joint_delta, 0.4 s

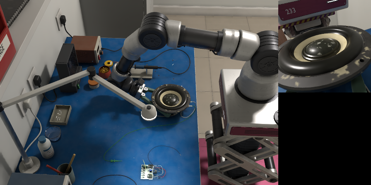R joints 4 75 -5 80 10 96 -1, 364 -11 23, -92 24 -30, 26 97 0, 88. Torso joints 183. Camera 392 915 1092, 8 -68 -73, -100 -8 -3

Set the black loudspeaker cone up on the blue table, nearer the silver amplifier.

R499493500508500498500479
